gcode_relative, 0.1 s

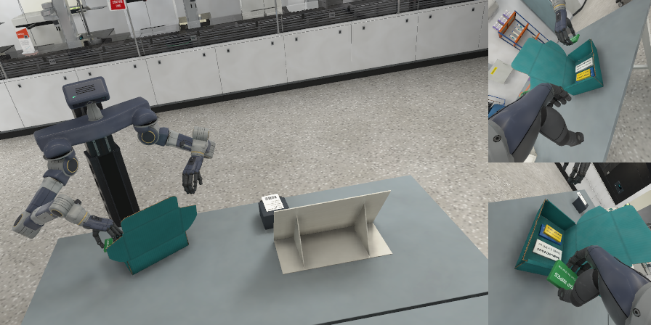R 521 -187 933, 19 -4 -98, 34 94 3, 44, tips 16 16 124, 21 75 125, 4 75 125, -13 71 122, -27 72 109. L 458 235 965, 16 -2 -99, -43 90 -9, 71, tips 15 -3 124, 21 -90 125, 4 -90 125, -13 -90 122, -27 -92 108. Base. Camera 1915 -316 1932, -76 43 -50, 55 82 -14

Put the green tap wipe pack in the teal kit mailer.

T1 G91 G1 X2.0 Y24.6 Z-2.5 A0.0 B0.0 C4.3 S29.8
